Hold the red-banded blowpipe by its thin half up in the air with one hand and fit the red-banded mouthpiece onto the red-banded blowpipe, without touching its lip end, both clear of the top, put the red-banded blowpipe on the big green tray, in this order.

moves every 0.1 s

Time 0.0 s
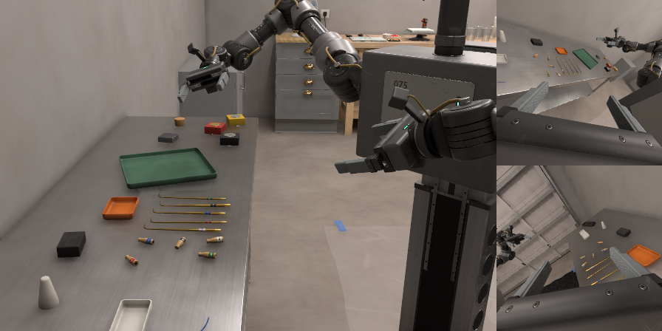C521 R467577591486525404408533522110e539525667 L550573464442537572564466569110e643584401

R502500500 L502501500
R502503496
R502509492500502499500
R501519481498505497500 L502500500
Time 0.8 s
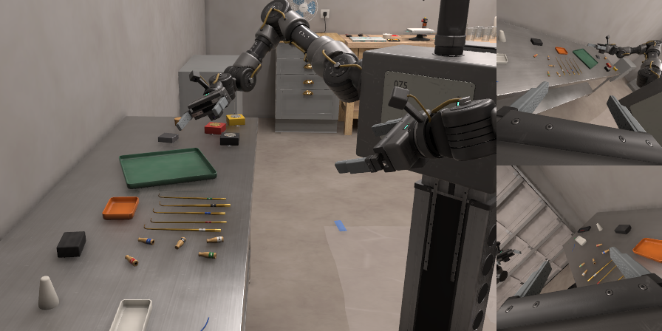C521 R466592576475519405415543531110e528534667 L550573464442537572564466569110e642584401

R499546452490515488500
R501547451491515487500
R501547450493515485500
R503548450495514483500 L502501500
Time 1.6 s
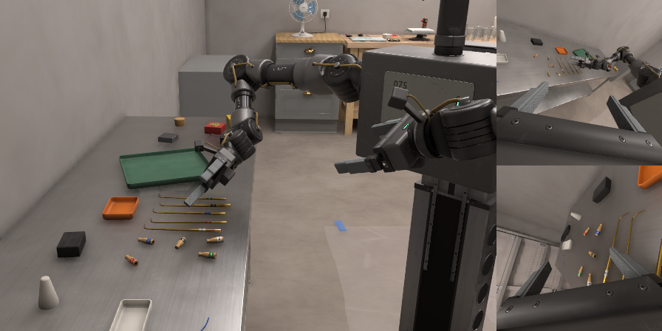C521 R468628539452528417459577549110e499575650 L550573464442537572564466569110e642584401

R512529478515503479460
R511519489516501483460
R510513495516500486460
R508510499516500488460
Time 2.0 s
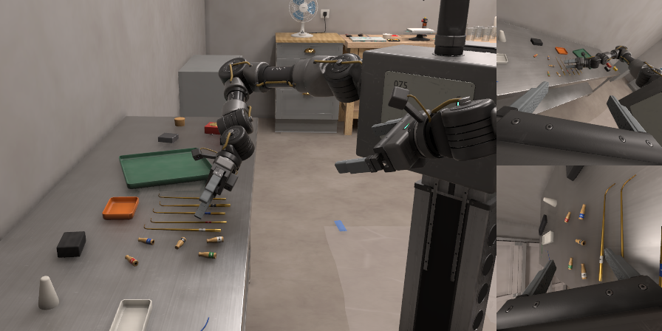C521 R471637533459554426479573565091e495576645 L550573464442537572564466569110e642584401

R507508502517500489460
R508507504519500490469
R508505506520499491500
R508504508522500491500
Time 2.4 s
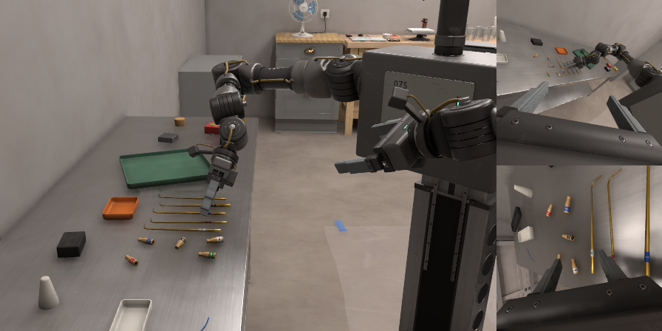C521 R474639535469576443487556582060e489576636 L550573464442537572564466569110e642584401

R507502511524500492500e476493460
R506501514527501493500e474487453
R504500517529502494500e476479448
R502499517527502496500e481473451
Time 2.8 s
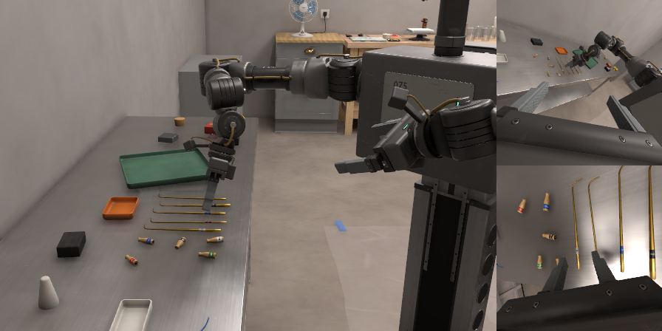C521 R474639540475593472493527596046e480571619 L550573464442537572564466569110e642585401

R501499514522502498500e487469460 Le489498502
R500501512518503499500e492469468
R498503511515504499500e495475473
R496503508511503499500e498481481
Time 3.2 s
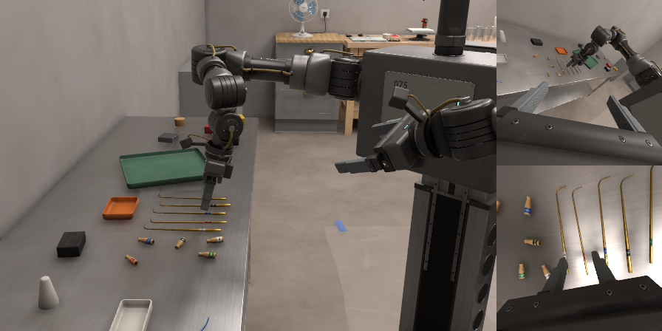C521 R473639545475597494497505600046e476559604 L550573464442537572564466569110e642585401

R496503505507503499500e499491491
R498502502504502500500e500494495
R500502501
hold
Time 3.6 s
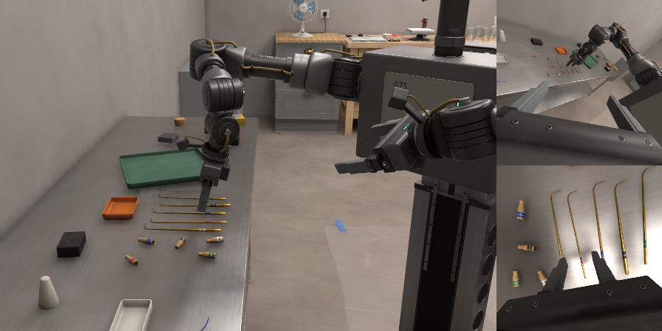C521 R471640545475597500499500600046e476555599 L550573464442537572564466569110e642585401

hold
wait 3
R504500500
hold
R504500500
